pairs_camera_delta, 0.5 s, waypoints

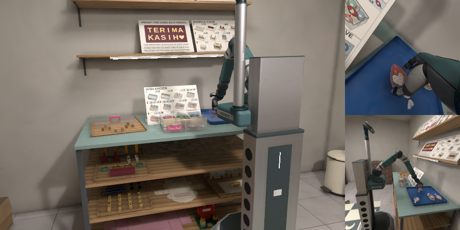R 336 -32 1962, 0 97 23, -14 -22 96, 39, tips 15 10 125, 15 85 126, 6 43 69. Base. Camera 466, -3 -98 -22

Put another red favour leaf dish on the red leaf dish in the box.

position x=-51 y=-34 z=-82 rotation rx=-0.4 ry=-6.5 rz=-1.1 grip=-3 thumb thumb_x=+0 thumb_y=+2 thumb_z=+0 index index_x=+0 index_y=-1 index_z=+0 middle middle_x=+0 middle_y=+0 middle_z=+0 | base forward=+0 left=+0 turn_left=+0.0
